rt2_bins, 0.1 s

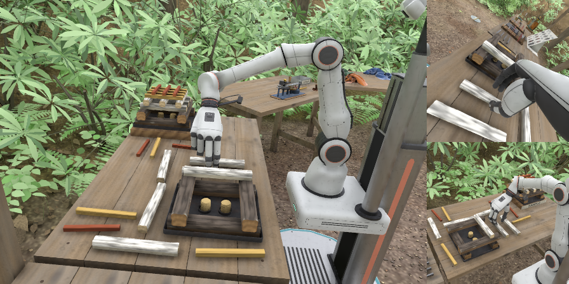R 516 81 68, -1 1 -100, -2 100 1, 38, tips 21 37 176, 34 96 178, 9 96 178, -14 57 94, -30 56 84. Base. Camera 493 1058 600, 2 -91 -42, -100 -5 6

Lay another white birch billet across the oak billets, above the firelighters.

0 127 128 121 128 128 128 184 128 128 128 128 128 128 128 128 128 128 128 128 128 128 128 128 128 128
